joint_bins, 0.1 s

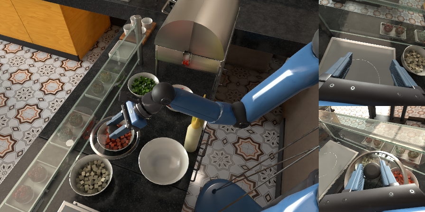R joints -24 21 102 12 -70 168, 635 79 300, 64 49 -59, 61 -79 0, 40. L joints 32 18 100 23 -78 151, 613 453 237, 70 0 -71, 0 -100 0, 94. Torso joints 833. Camera 348 414 999, 20 -56 -80, -94 -35 1

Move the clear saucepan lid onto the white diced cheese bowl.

123 134 110 126 139 129 82 128 128 128 128 128 128 255 128
